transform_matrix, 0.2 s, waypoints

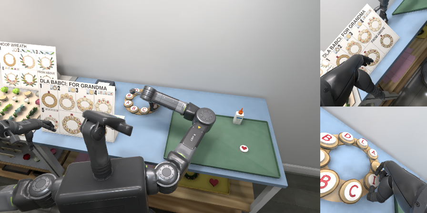R 610 -217 17, 0 0 -100, 89 -45 0, 22, tips 16 22 107, 17 71 108, 6 45 63, -10 43 56, -22 42 51. L 340 309 146, 3 -3 -100, -79 61 -4, 96, tips 15 12 123, 21 -106 124, 4 -106 125, -13 -107 122, -28 -104 102. Base. Camera -246 -168 880, 70 -7 -71, -11 -99 -1
right matrix: 0.449 0.894 -0.001 0.610 0.894 -0.449 0.000 -0.217 0.000 -0.001 -1.000 0.017; gripper: 0.022; thumb: 0.016 0.022 0.107; index: 0.017 0.071 0.108; middle: 0.006 0.045 0.063; ring: -0.010 0.043 0.056; little: -0.022 0.042 0.051
left matrix: -0.607 -0.794 0.030 0.340 -0.795 0.606 -0.031 0.309 0.006 -0.042 -0.999 0.146; gripper: 0.096; thumb: 0.015 0.012 0.123; index: 0.021 -0.106 0.124; middle: 0.004 -0.106 0.125; ring: -0.013 -0.107 0.122; little: -0.028 -0.104 0.102
base: 0.000 0.000 0.000

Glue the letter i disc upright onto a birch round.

right matrix: 0.441 0.898 0.000 0.610 0.898 -0.441 -0.001 -0.218 -0.001 0.000 -1.000 0.013; gripper: 0.020; middle: 0.006 0.044 0.063; little: -0.021 0.041 0.051
left matrix: -0.606 -0.795 0.033 0.340 -0.796 0.605 -0.033 0.309 0.006 -0.047 -0.999 0.146
